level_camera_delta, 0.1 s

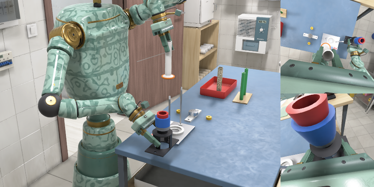R 75 667 1199, 72 55 -42, -51 0 -86, 75. L 118 371 1466, 30 94 -16, -50 1 -87, 27. Base. Camera 753, -1 37 93, 100 2 0

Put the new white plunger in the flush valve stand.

R500500500500500500490 L474528474499501500473 B500500500
